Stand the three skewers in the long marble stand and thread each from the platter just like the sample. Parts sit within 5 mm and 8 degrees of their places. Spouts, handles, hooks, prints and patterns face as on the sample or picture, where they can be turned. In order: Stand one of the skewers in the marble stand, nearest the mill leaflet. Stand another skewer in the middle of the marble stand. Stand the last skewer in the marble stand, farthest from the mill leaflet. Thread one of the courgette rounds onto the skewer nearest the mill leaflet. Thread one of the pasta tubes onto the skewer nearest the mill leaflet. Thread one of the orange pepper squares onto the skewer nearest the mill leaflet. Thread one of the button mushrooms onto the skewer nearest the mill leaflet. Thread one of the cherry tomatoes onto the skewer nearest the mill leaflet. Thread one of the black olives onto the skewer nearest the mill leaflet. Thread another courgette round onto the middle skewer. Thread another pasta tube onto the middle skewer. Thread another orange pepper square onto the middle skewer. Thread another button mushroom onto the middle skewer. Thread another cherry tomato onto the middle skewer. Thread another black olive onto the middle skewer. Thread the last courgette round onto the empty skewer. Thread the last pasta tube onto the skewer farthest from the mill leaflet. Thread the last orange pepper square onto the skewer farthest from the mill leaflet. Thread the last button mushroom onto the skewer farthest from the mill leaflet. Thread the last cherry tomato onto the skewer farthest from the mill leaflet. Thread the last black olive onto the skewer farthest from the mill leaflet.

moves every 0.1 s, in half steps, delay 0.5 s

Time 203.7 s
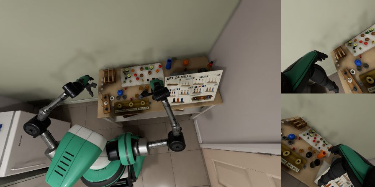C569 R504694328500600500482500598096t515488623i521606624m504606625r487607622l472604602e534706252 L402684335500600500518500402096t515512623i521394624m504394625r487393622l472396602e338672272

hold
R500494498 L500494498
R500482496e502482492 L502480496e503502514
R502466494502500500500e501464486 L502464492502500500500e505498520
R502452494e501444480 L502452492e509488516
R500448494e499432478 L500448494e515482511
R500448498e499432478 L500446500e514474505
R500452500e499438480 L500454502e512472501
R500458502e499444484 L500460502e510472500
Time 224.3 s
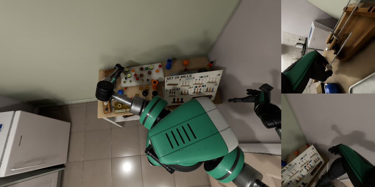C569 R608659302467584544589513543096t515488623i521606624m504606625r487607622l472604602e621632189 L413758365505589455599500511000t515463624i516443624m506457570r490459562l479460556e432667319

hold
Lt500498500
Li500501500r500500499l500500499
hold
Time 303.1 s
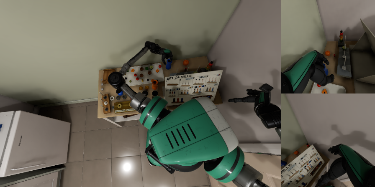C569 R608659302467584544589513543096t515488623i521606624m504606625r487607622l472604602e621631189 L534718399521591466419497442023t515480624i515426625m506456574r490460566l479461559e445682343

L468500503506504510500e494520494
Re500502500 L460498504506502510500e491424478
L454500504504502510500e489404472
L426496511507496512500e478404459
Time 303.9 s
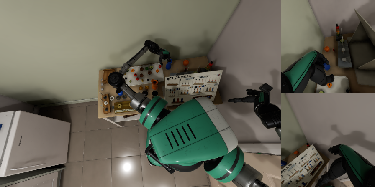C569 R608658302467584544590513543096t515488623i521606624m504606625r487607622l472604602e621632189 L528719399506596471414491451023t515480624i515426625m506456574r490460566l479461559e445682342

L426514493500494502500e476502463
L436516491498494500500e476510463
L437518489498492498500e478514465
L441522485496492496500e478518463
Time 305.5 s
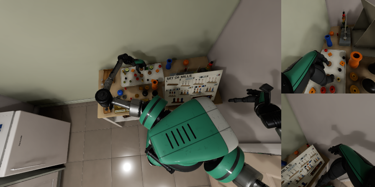C569 R608659302467584544589513543096t515488623i521606624m504606625r487607622l472604602e621631188 L481735390519593469423494436023t515480624i515426625m506456574r490460566l479461559e428681313

L504512492e500514496
L502506496500500496500
hold
L500502498
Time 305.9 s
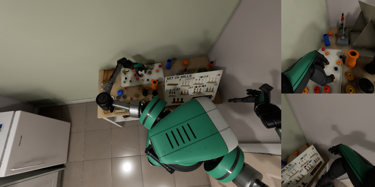C569 R608658302467584544589513543096t515488623i521606624m504606625r487607622l472604602e621632189 L481741386526590466423498436023t515480624i515426625m506456574r490460566l479461559e427687310

hold
hold
L500500500
L498510498
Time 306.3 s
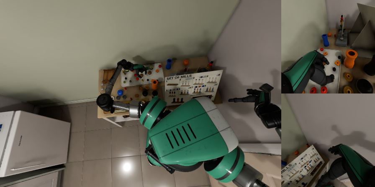C569 R608658302467584544589513543096t515488623i521606624m504606625r487607622l472604602e621631188 L482743385529589465423500436023t515480624i515426625m506456574r490460566l479461559e427690308

L494524496
L488542497500500502500
L486554495498500502500
L488546495
L492532496
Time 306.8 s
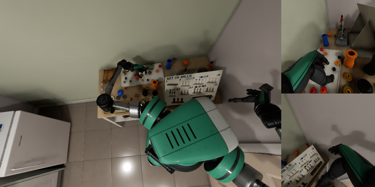C569 R608659302467584544589513543096t515488623i521606624m504606625r487607622l472604602e621632189 L482743385529589465423500436023t515480624i515426625m506456574r490460566l479461559e427690308

L496516498
hold
hold
hold
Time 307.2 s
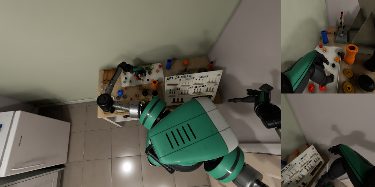C569 R608659302467584544589513543096t515488623i521606624m504606625r487607622l472604602e621632189 L480751384529589465423499436023t515480624i515426625m506456574r490460566l479461559e427691309

hold
hold
hold
L500516500t500496500i500505500
L500532500
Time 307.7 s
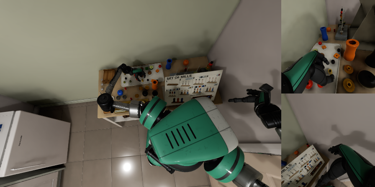C569 R608659302467584544589513543096t515488623i521606624m504606625r487607622l472604602e621632189 L479756383529589464423499436023t515480624i515426625m506456574r490460566l479461559e427691309

L500532500i500505500
L500524500t500497500i500505500
L500512500t500497500i500505500
Lt500496500i500505500
Lt500496500i500505500
L500500500t500496500i500505500
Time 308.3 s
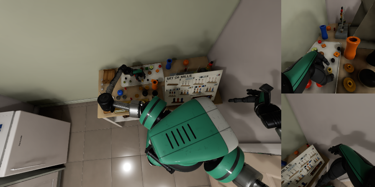C569 R608659302467584544589513543096t515488623i521606624m504606625r487607622l472604602e621632189 L479760383529589464423499436018t515477624i515430625m506456574r490460566l479461559e428691310

Lt500496500i500505500
L500498500t500496500i501505500
L500486500t500499500
L504470500t500497499i501505498m500500499r500500499
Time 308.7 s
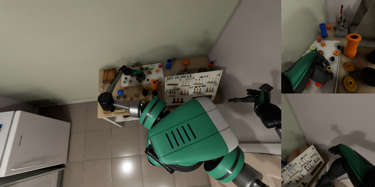C569 R608659302467584544589513543096t515488623i521606624m504606625r487607622l472604602e621632189 L479762383529589464423499436012t515473624i515436626m506456574r490460566l479461559e428692311

L520452503500502498500t500496499m500500497r500500497l500500498
L540442508500504496500t500493498i500505498e500500504
L567446513500506494500m500500497r500500497l500500497
L589454520500506494500m500500497r500500497
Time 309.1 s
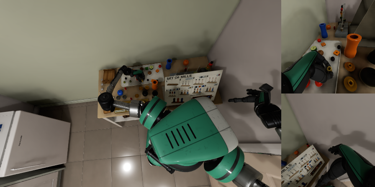C569 R608659302467584544589513543096t515488623i521606624m504606625r487607622l472604602e621632189 L479762383529589464423499436006t515470625i516440626m506456574r490460566l479461559e428692311

L597460524500508496500t501495499m500500497r500499498l500499498
L599462524500508496500
L599462522500508496500
L597460522502508498500
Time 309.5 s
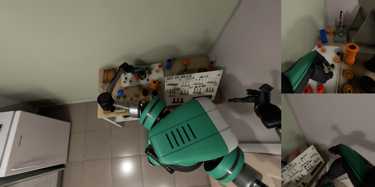C569 R608659302467584544589513543096t515488623i521606624m504606625r487607622l472604602e621632189 L485752384530589464422501437006t515470624i516441625m506456572r490460563l479461558e428691310

L597460522502508500500
L599462520500508500500
L599462520500510502500
L599462520502510502500
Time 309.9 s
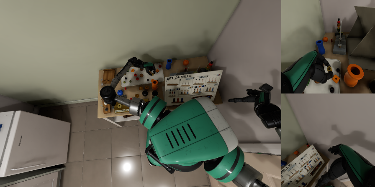C569 R608659302467584544589513543096t515488623i521606624m504606625r487607622l472604602e621632189 L505743389530587462419503442006t515469624i516441625m506456569r490459561l478460555e431689321

L599462516502508502500
L601462511502508502500
L601462509502508502500e571474559
L600464507502508502500e574470553
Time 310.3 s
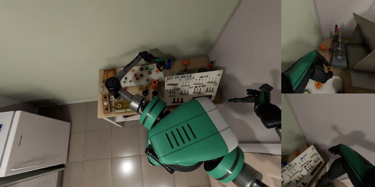C569 R608659302467584544590513543096t515488623i521606624m504606625r487607622l472604602e621632189 L526735394527588460415503447006t515469624i516441625m506456569r490459561l478460555e439687335

L602464505502508502500e576470545
L602468499500508502500
L602466493500510502500
L602470487500508502500
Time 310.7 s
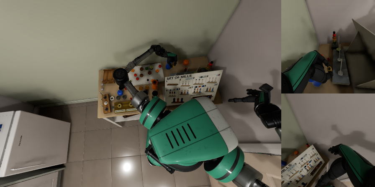C569 R608659302467584544590513543096t515488623i521606624m504606625r487607622l472604602e621631188 L550726398522589459411501454006t515469624i516441625m506456569r490459561l478460555e455681352

L595472482500508502500
L587474478500506500500e569482513
L563482481500504498500e550484508
L539488486502502498500
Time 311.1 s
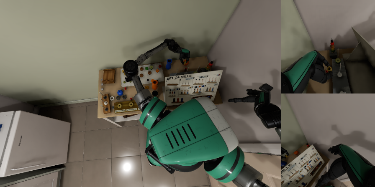C569 R608659302467584544590513543096t515488623i521606624m504606625r487607622l472604602e621631189 L569720398518589458408500460006t515469624i516441625m506456569r490459561l478460555e468677359

L516496493
hold
hold
L500500500
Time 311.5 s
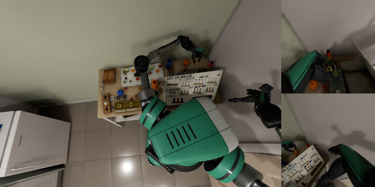C569 R608659302467584544590513543096t515488623i521606624m504606625r487607622l472604602e621631188 L589714394515589457406499465006t515469624i516441625m506456569r490459561l478460555e486673364

hold
Lt502494499m500500499r500499499l500500499
hold
hold
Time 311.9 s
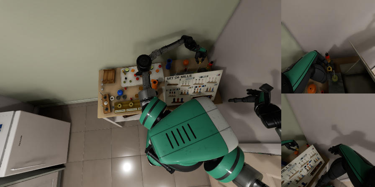C569 R608659302467584544589513543096t515488623i521606624m504606625r487607622l472604602e621632189 L592713393515589457406500466006t515469624i516441625m506456569r490459561l478460555e489672365

L507500486t501492498i501507498m500500499r500500499
L513502471t500492498m500500498r500500498l501499499
L511506477i501508498
L504512492m500500498l500499498
